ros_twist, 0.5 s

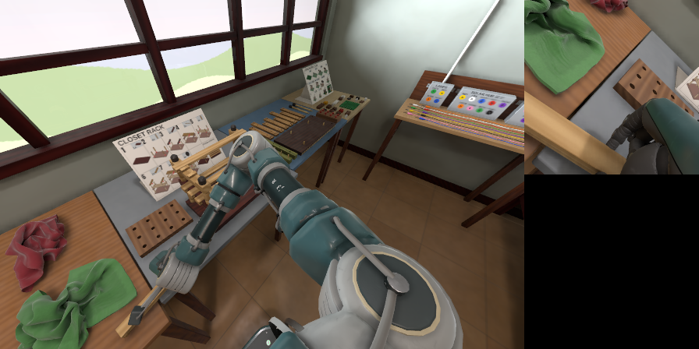R 446 38 38, 5 2 -100, 96 26 6, 13, tips 15 27 124, 15 67 125, 6 44 64, -10 41 57, -21 40 52. Base. Camera 114 -58 669, 53 -48 -70, -67 -74 0

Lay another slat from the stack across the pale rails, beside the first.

twist: {linear: {x: 0.017, y: 0.004, z: 0.118}, angular: {x: 0.00, y: -0.02, z: 0.00}}
gripper: {position: 0.000}
thumb: {thumb_x: 0.000, thumb_y: 0.000, thumb_z: 0.000}
index: {index_x: 0.000, index_y: 0.000, index_z: 0.000}
middle: {middle_x: 0.000, middle_y: 0.002, middle_z: -0.001}
ring: {ring_x: -0.002, ring_y: 0.003, ring_z: -0.002}
little: {little_x: 0.000, little_y: 0.000, little_z: 0.000}
cmd_vel: {linear: {x: 0.000, y: 0.000}, angular: {z: 0.000}}
